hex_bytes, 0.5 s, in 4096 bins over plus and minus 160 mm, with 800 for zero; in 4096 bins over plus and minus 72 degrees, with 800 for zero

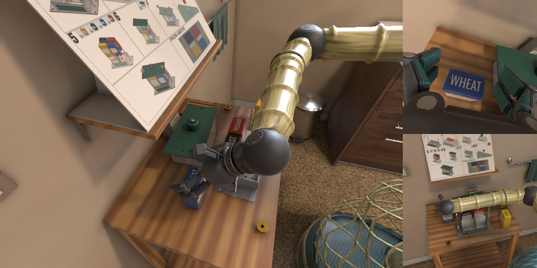R -65 447 298, -72 64 26, 34 0 94, 102. Camera 581, -5 71 70, 100 7 0

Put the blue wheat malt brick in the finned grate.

7347FD8A480080080015C
